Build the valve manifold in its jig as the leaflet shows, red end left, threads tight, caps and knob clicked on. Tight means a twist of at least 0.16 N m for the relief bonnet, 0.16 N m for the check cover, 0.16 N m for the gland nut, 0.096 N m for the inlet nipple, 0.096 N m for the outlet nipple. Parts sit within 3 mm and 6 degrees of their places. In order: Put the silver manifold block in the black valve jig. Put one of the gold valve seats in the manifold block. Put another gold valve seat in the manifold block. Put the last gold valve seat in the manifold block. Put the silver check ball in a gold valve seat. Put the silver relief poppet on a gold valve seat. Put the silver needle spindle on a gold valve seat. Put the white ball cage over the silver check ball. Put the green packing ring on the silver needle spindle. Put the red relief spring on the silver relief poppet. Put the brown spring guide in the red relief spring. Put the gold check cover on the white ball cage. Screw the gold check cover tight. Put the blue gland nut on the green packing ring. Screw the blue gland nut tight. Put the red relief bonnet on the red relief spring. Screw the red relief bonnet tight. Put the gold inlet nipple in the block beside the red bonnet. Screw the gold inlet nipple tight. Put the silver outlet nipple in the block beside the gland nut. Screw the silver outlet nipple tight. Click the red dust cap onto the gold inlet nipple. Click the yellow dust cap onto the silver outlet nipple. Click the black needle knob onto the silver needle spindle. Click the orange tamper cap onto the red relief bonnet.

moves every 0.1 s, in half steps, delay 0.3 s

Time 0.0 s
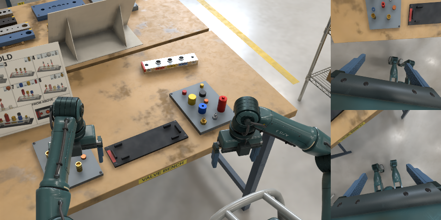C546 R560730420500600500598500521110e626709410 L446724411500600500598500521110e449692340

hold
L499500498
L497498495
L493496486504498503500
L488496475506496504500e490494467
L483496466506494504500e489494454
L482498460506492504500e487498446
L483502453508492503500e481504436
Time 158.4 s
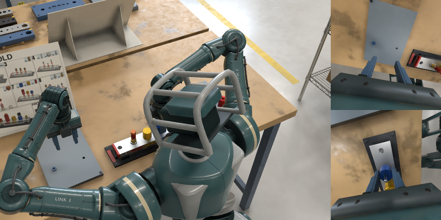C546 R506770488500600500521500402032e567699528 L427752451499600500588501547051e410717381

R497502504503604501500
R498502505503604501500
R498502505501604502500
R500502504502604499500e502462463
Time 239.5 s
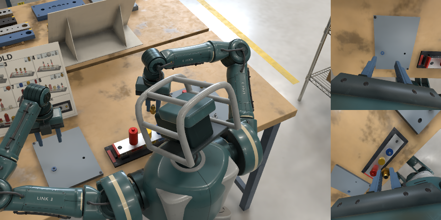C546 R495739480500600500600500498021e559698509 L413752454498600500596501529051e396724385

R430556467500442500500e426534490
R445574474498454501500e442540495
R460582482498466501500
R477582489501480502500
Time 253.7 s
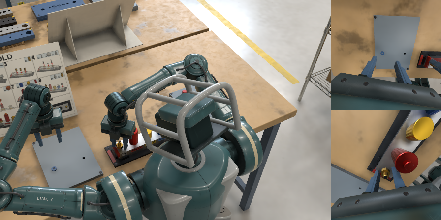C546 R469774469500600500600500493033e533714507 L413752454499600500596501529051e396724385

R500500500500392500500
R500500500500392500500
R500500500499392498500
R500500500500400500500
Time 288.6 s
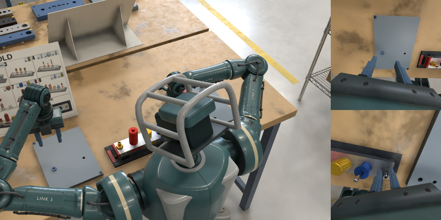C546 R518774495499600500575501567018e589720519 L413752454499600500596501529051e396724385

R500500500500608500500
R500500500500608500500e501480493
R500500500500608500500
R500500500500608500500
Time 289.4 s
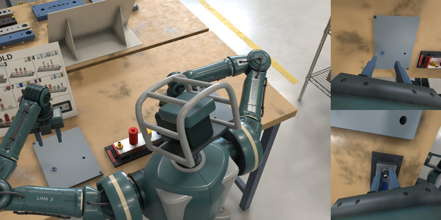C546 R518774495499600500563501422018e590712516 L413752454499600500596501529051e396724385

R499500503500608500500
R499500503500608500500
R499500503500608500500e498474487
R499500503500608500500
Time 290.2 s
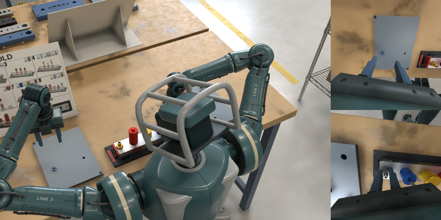C546 R518774495500600500414500449018e589702511 L413752454499600500596501529051e396724385

R500500504500608500500e497470479
R500500504500606500500
R500500504500598500500
R500500504502584499500
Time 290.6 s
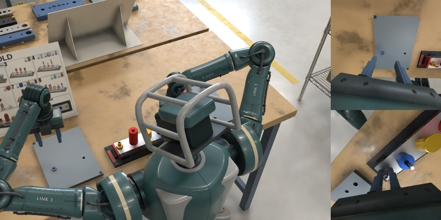C546 R518774495500600500402500518018e588696507 L413752453499600500596501529051e396724385

R502500504502556499500
R502500504500530500514
R502500504502512499512
hold
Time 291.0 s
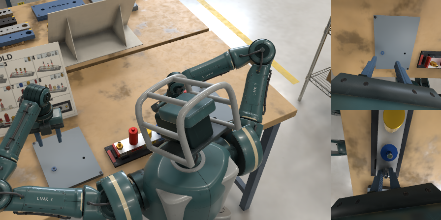C546 R518774495499600500436500577018e587691503 L413752454499600500596501529051e396724385

R500500500500500500500
R500500500500492500500
R500500500500454500500
R500500500500414500500e506522517
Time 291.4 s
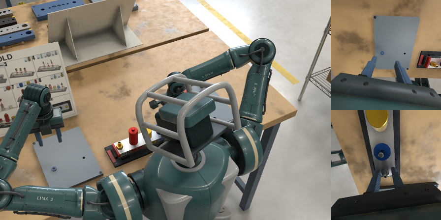C546 R518774495500600500441499581030e587691503 L413752454499600500596501529051e396724385

R500500500500396500500
R500500500500394500500
R500502500500392500500
R500502500500392500500e502524517
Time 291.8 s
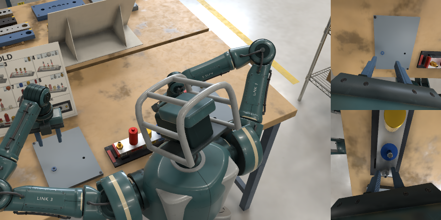C546 R518774495499600500408499540030e588695506 L413752454499600500596501529051e396724385

R500500500500392500500
R499500498500392500500
R500500500500392500500
R500500500500392500500e502522513
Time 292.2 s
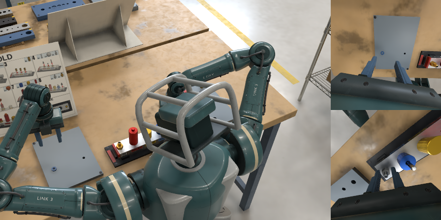C546 R518774495499600500408499462030e589701510 L413752454499600500596501529051e396724385

R500500500500394500500
R500500500500394500500
R500500500500392500500e501520511
R500500500500392500500
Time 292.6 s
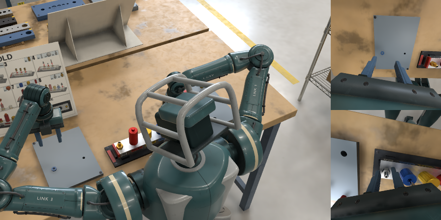C546 R518774495500600500455500411030e590706513 L413752454499600500596501529051e396724385

R500500500500392500500
R500502500500392500500e500520509
R500500500500392500500
R499500498500392500500
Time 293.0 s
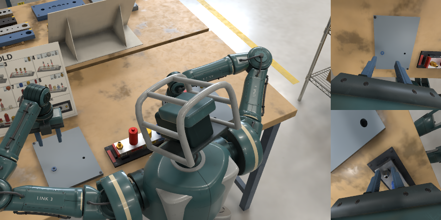C546 R518774495500600500542500409030e590711516 L413752454499600500596501529051e396724385

R500500500500392500500e499518507
R500500500500392500500
R500500500500392500500
R500502500500392500500e498516505
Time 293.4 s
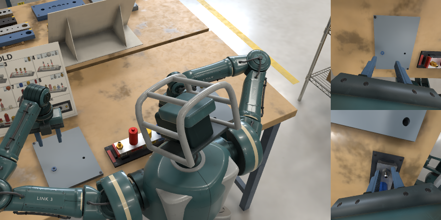C546 R518774495500600500591500458030e590716517 L413752454499600500596501529051e396724385

R500500500500392500500
R500500500500392500500
R500500500500392500500e498514505
R500500500500400500500
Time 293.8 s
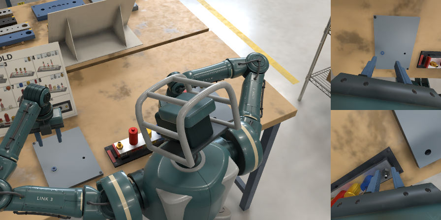C546 R518774495499600500593501537030e589719519 L413752454499600500596501529051e396724385

R499500498500438500500
R500502500500478500500
R500500500
R500500500500500500470
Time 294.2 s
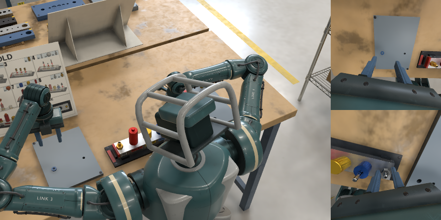C546 R518774495499600500544500590030e589722520 L413752454499600500596501529051e396724385

hold
hold
hold
hold
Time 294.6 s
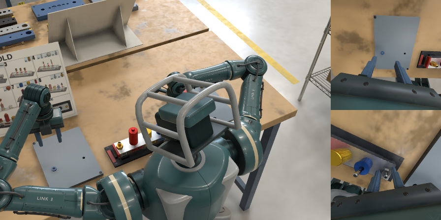C546 R518774495499600500540500592023e589723520 L413752454499600500596501529051e396724385

hold
R500500500500544500500
R501500502500590500500e501482493
R501500502500608500500
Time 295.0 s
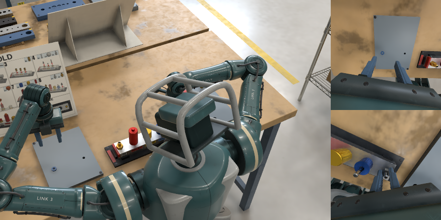C546 R518774495499600500540500592018e589723520 L413752454499600500596501529051e396724385

R500500500500608500500
R500500500500608500500e501480493
R500500500499610498500
R500500500499610498500
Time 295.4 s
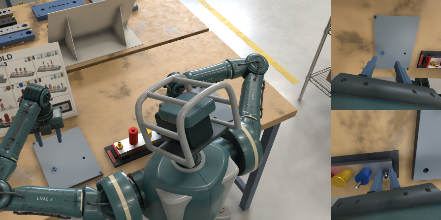C546 R518774495499600500591501542018e589719519 L413752454499600500596501529051e396724385

R500500500500608500500e501480493
R500500500500608500500
R500500500500608500500
R500500500500608500500e502478490
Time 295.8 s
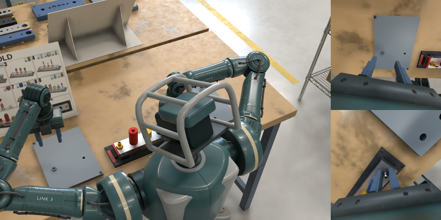C546 R518774495499600500593501463018e590715517 L413752454499600500596501529051e396724385

R499500503500610500500
R499500503500610500500
R499500503500608500500e499478489
R499500503500608500500
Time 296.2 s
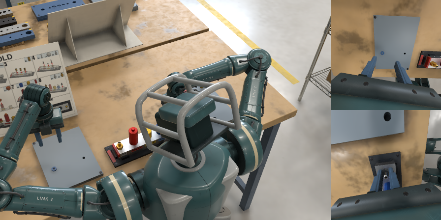C546 R518774495500600500537500407018e590711515 L413752454499600500596501529051e396724385

R499500503500610500500
R499500503500610500500e500474487
R499500503500608500500
R499500503500608500500
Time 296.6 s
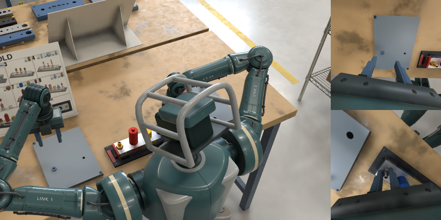C546 R518774495500600500449500414018e590707513 L413752454499600500596501529051e396724385

R500500504500608500500e499474485
R500500504500610500500
R500500504500610500500
R500500504500608500500e497470479
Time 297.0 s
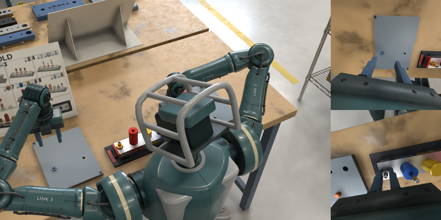C546 R518774495500600500405500467018e589701510 L413752454499600500596501529051e396724385

R500500504502606499500
R500500504502598499500
R500500504500582500500
R502500504502556499500
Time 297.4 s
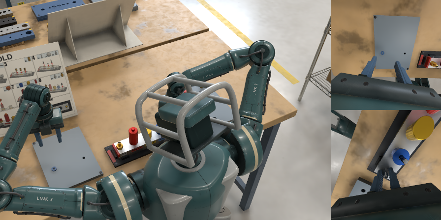C546 R518774495500600500411500546018e588695506 L413752453499600500596501529051e396724385

R502500504502530499515
R502500504500512500512
hold
R502500504502500499500
